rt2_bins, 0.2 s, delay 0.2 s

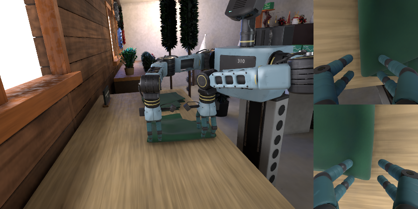R 540 -33 43, -6 -11 -99, 42 90 -13, 47, tips 19 -32 131, 19 31 131, -19 32 131, -19 -32 131. L 350 60 43, -5 -11 -99, -43 -90 12, 48, tips 18 32 131, 19 -32 131, -19 -32 131, -19 31 131. Base. Camera 867 626 412, -44 -84 -31, -87 48 -6

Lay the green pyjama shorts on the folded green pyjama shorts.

0 128 128 126 127 128 127 146 128 128 128 128 128 128 128 128 128 128 128 128 129 128 126 127 129 126 145 128 128 128 128 128 128 128 128 128 128 128 128 128 128 128
